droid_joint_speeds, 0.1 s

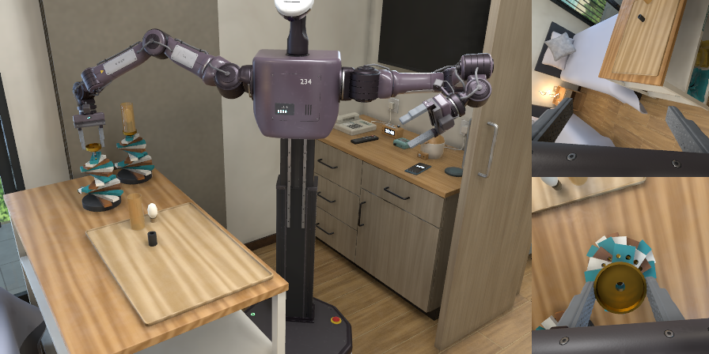R joints 37 120 -108 59 -24 63 -149, 15 -778 250, 21 12 -97, 50 -87 0, 58. L joints 92 100 -69 107 -77 60 158, 387 331 473, 20 -84 -50, -55 33 -77, 110. Torso joints 866. Base. Camera 1786 101 951, -91 -11 -41, -12 99 0

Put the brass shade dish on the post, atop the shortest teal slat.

[0.15, -0.04, -0.13, -0.07, 0.04, 0.09, 0.00, 0.55, 0.00, 0.00, 0.00, 0.00, 0.00, 0.00, 0.00, 0.00, 0.000, 0.000, 0.000, 0.00]
